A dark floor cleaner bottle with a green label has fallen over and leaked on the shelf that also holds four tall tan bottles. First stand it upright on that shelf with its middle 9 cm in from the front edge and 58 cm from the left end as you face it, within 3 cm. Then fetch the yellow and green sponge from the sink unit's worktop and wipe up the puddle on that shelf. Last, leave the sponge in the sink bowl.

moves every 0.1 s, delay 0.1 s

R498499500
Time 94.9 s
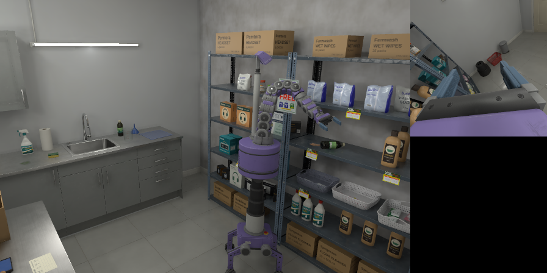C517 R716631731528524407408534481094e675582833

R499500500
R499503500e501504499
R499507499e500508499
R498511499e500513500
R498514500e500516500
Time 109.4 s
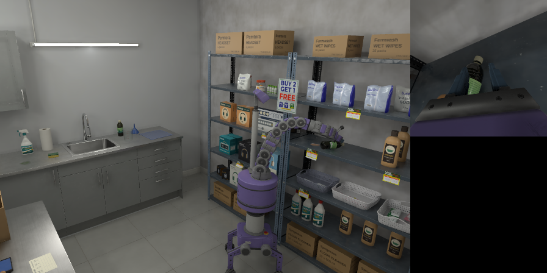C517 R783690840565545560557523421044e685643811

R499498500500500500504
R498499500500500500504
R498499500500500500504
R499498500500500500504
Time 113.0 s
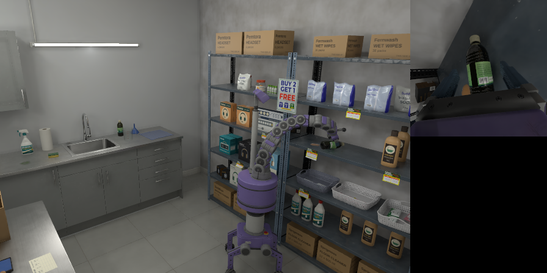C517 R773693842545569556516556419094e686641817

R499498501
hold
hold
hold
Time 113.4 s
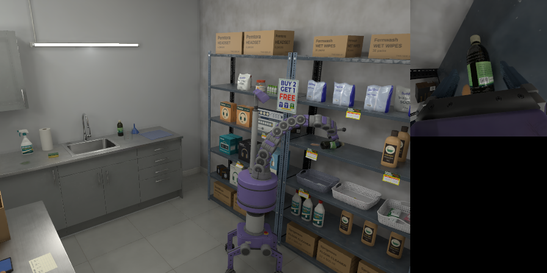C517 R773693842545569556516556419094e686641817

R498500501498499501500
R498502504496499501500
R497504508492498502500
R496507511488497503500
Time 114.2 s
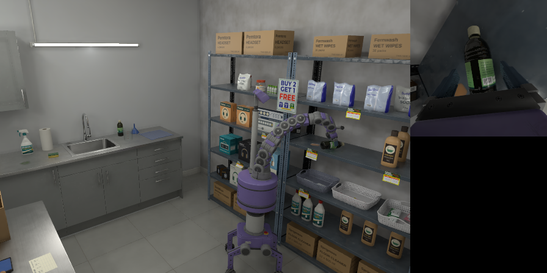C517 R772699849536586536518532407094e691644829

R498515505482498504500
R499515502483498504500
R498515502486499504500
R500513500490500503500
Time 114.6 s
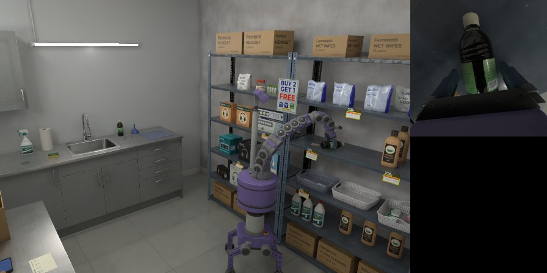C517 R771706851528595513519508402094e696651833

R500509500494500502500
R499505498497500501500
R499501499
hold
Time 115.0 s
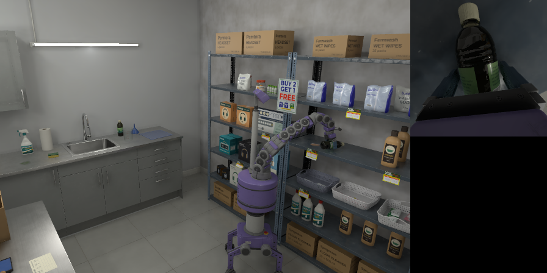C517 R772710851526596505519500402094e699654833

R499499499
hold
hold
R499500499
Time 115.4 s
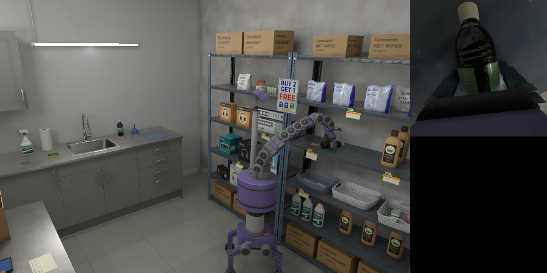C517 R772710851526596505519500402094e699654833

R499502499
R498503499
R498503499
R498502499
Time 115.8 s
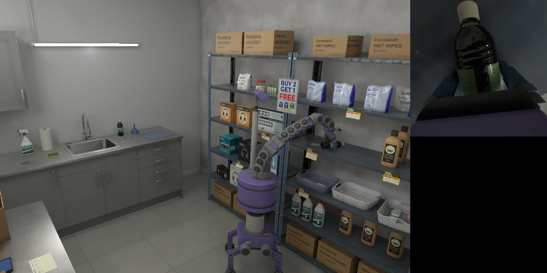C517 R772712851526596505519500402094e698654834

R498502499
R498503499
R498498499
hold
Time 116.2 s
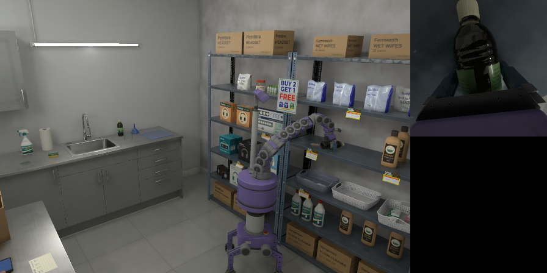C517 R772712851526596505519500402094e698654835

hold
hold
hold
hold
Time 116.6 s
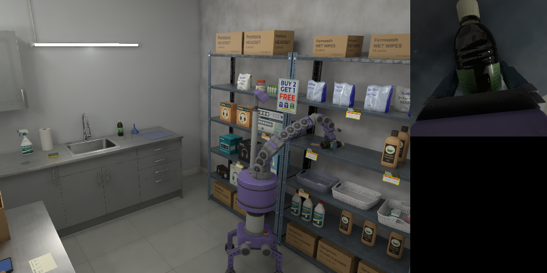C517 R772712851526596505519500402094e698654835

R498499499500500500494
hold
R499498499501500500494
R499498499501500500494
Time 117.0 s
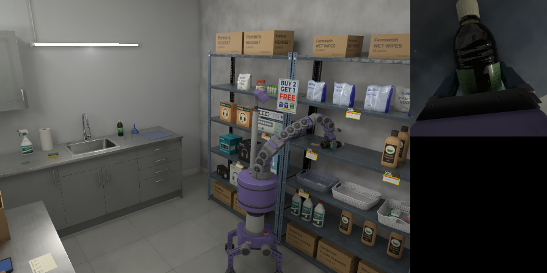C517 R772712851526596505519500402085e698654834

R498498498500500500494
R498498499500500499494
R498498499500500499494
R498499499500500500494
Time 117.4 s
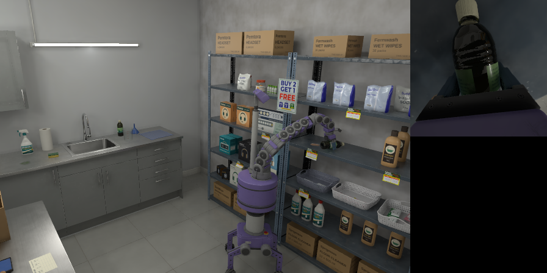C517 R772712851526596506519501402075e698654835

hold
R499499499500500500494
hold
hold
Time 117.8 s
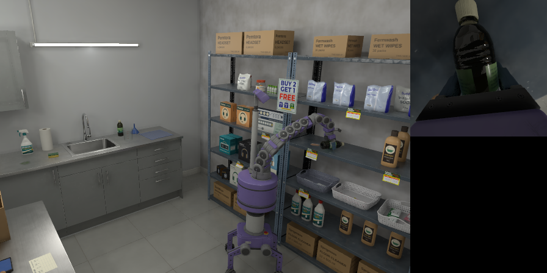C517 R772712851526596505519500402071e698654835

R499499499500500500494
R499499499500500500494
R499499499500500500504
hold
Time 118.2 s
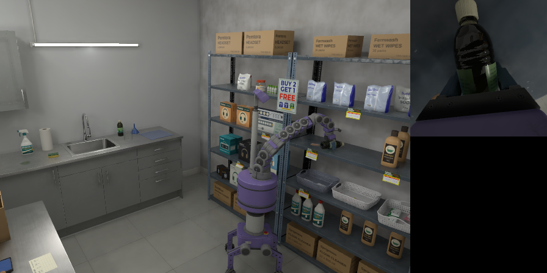C517 R772712851526596505519500402069e698654835

hold
R499495499501499499500
R499491499502498498500
R499485499504497496504
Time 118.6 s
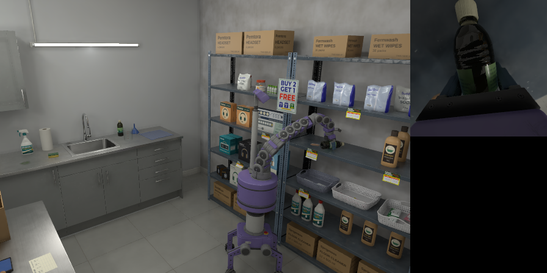C517 R772712851527596506520501402069e697653835

R500481501507495494500
R500478501509494490500
R500478501510493488500
R500478501511492487500
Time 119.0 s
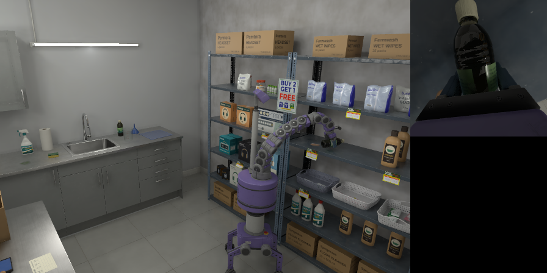C517 R773705852536591519528509405068e689647837

R502481499511492487500
R503483496511493486500
R504483493511493486500
R506484490510493486500
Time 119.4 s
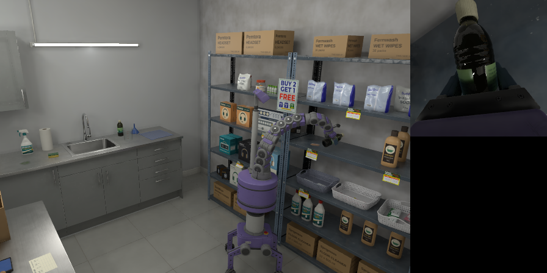C517 R775698852551577539542518411068e684644835

R509485486510493486500
R511486482510493486500
R512486479510493485500
R513489475510494485500
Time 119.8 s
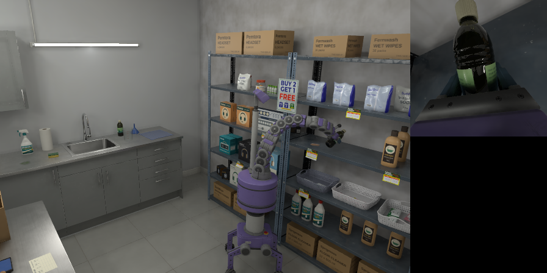C517 R779693846560557556556520419068e685644821

R514489474510495485500
R515488472510495485500
R515488470510495485500
R516490468510495485500
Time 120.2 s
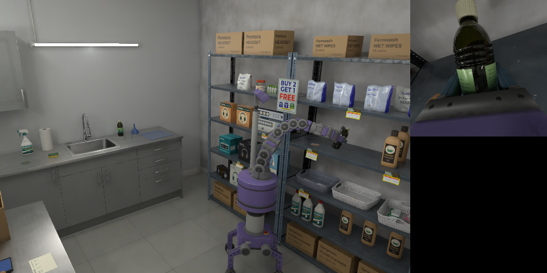C517 R786689834565533568567518428068e691650802

R517490468510496484500
R517492468510497484500
R516493469510497484500
R515496470510497484500
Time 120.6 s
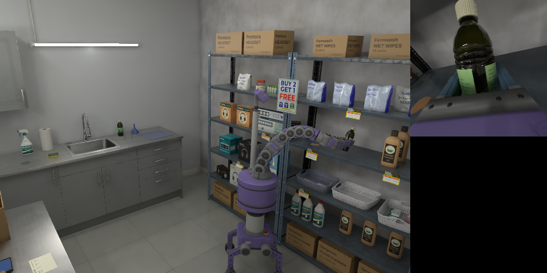C517 R794685820565506575575511434068e699663784

R515497470510497484500
R512498474510498486500
R510501478508499488500
R505499487506499491500
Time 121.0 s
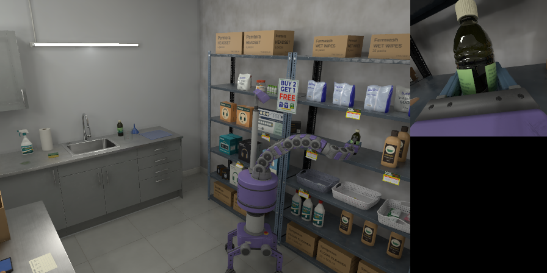C517 R801685808561481577579503438068e708680772

R503499492504500495500
R500497499501500497500
R499497501500500499500
hold
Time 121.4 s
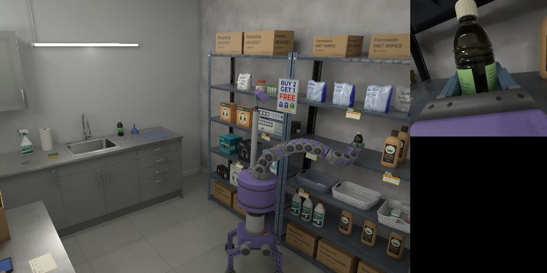C517 R802686804559473576579500439068e710685770

hold
hold
hold
R499497503
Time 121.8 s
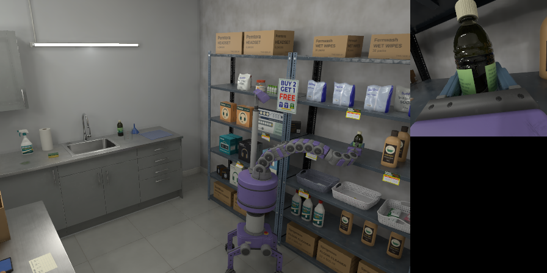C517 R802686804559473576579500439068e710684770

hold
R498497503
hold
hold
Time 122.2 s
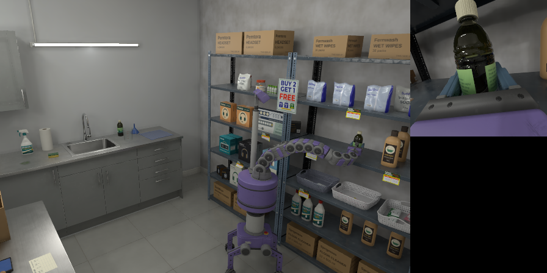C517 R802686805559473576579500439068e710684770

hold
R499499501
R498501502
R497502502
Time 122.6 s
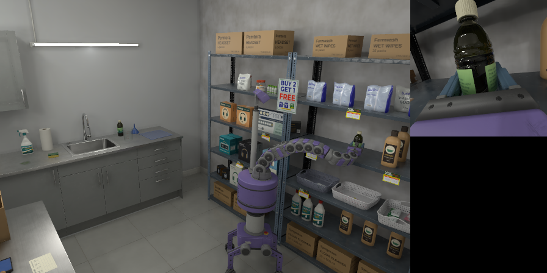C517 R802686805559473576579500439068e710685770

R497502503
R497502502
R498501502
R498500502
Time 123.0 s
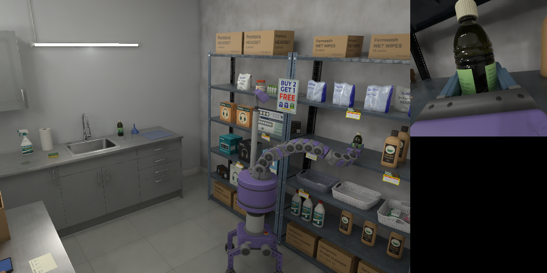C517 R802688805559473576579500439068e710685770

R499500502
R499501501
R499501501
R499497502
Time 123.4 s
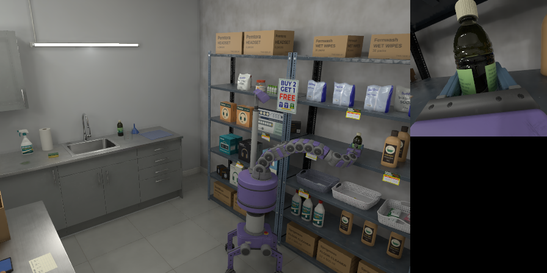C517 R802689805559473576579500439068e710686770

R499497502
hold
hold
hold
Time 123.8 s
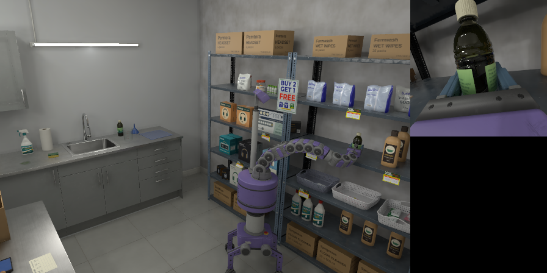C517 R802689805559473576579501439068e710685770

hold
R499497501500500500526
R499498501
hold
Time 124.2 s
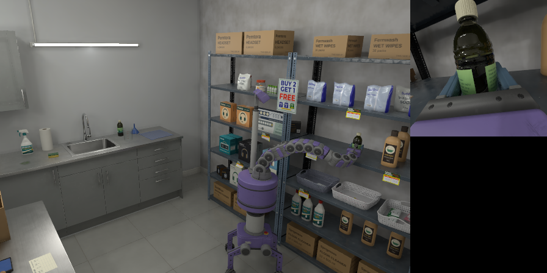C517 R802688805559473576579500439078e710685770

R499500502
hold
R496499499
R493499494499501501500
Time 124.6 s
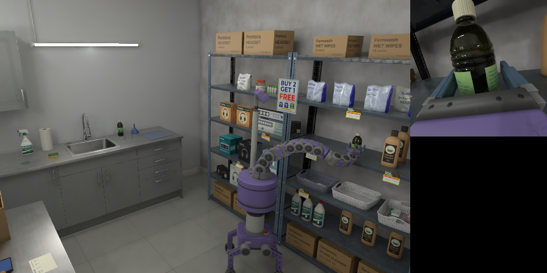C517 R802689805559473576579501439094e710685770

R487498488497503504500
R480499482495504506500
R474499479492506509500
R471500478490508511500
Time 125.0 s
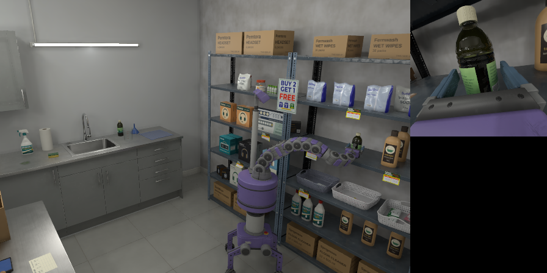C517 R795689799564481574576503435094e700676767

R470502482490509512500
R471502486490508513500
R473503490490509513500
R473504493490509513500
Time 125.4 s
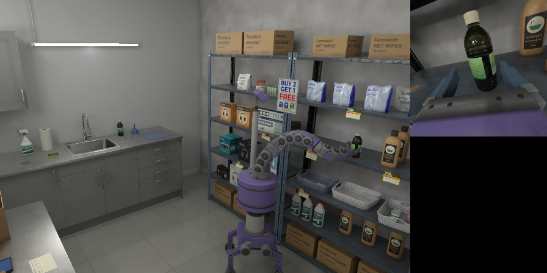C517 R783691790575504566565506425094e684660770

R473504496490509513500
R473504496489509513500
R472506499489509513500
R473504501490509513500
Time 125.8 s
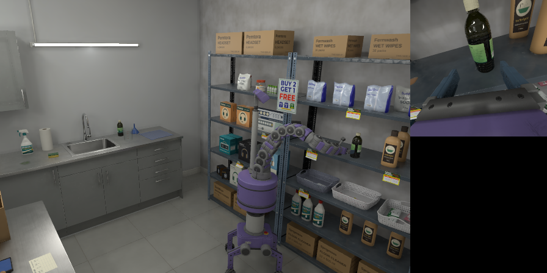C517 R771694788581528552553505415094e672647783

R473504503490510513500
R472506505490510513500
R473505505490509512500
R473506506490509512500
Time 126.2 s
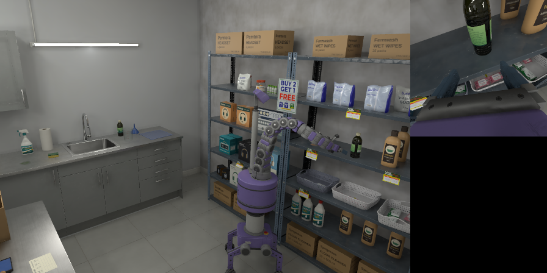C517 R759696789580549534539501408094e665639802

R474505507491509511500
R476504508492508510500e491496542
R482503506494506508500e495498532
R489501504496504506500e499500522
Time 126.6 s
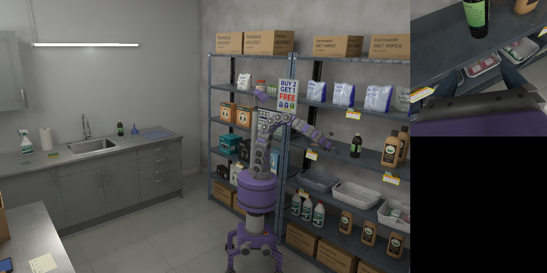C517 R749699791574565517527494404094e661637819

R494500502497502503500
R497499501
hold
hold
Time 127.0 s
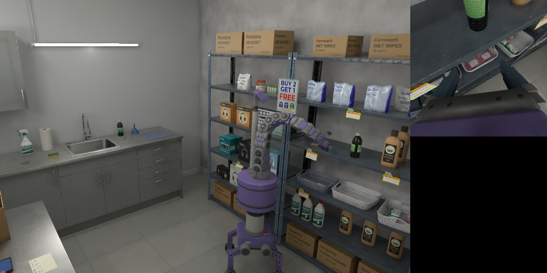C517 R746700792572568512524492403094e660637823

hold
hold
R499499499
hold
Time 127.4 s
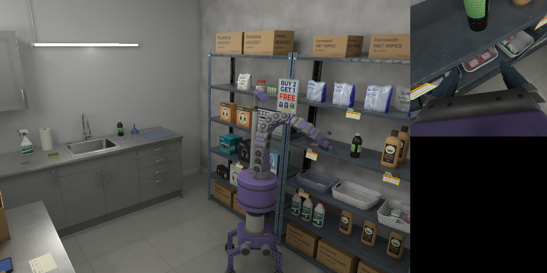C517 R747700792572568512524492403094e660637822

R499499499
hold
hold
hold
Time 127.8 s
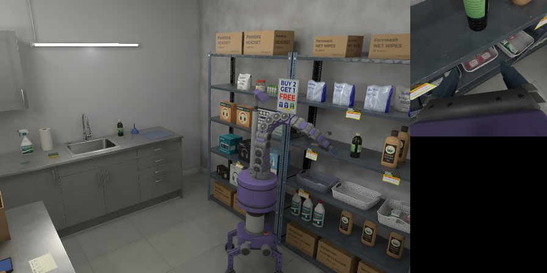C517 R747700791572568512524492403094e660637822

B497501502
B491503506
B485506511
R498498502500500500500 B479508515
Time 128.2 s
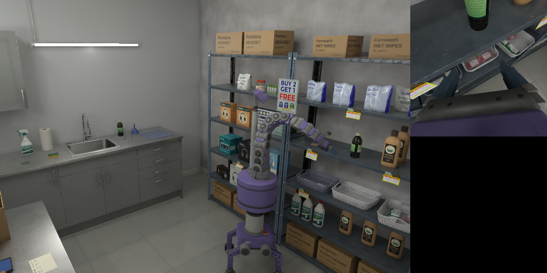C517 R745700793572568513525492404094e657637825

B474509518
B469511522
B464513526
B458514530
